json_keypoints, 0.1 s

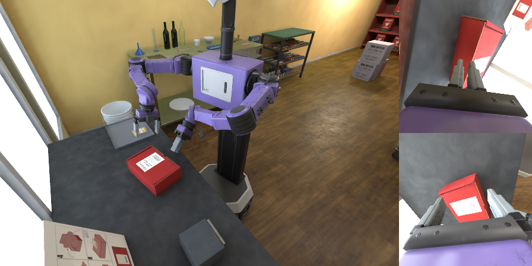R 486 -154 174, 22 -1 -98, -94 28 -21, 94. L 430 -20 98, 74 -2 -68, 68 4 74, 14. Base. Camera 908 563 763, -60 -52 -61, -65 76 -2
{"right": {"points": [460.1, -152.7, 290.7, 539.3, -170.6, 185.7, 433.1, -138.4, 161.6]}, "left": {"points": [341.5, -17.8, 178.7, 441.4, -19.5, 110.1, 418.2, -20.9, 84.9]}, "base": [0.0, 0.0, 0.000]}

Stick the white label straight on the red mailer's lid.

{"right": {"points": [456.8, -193.0, 314.8, 528.9, -215.5, 205.6, 425.8, -171.6, 187.5]}, "left": {"points": [361.9, 33.1, 224.5, 464.5, 37.3, 152.3, 406.4, 27.4, 107.2]}}
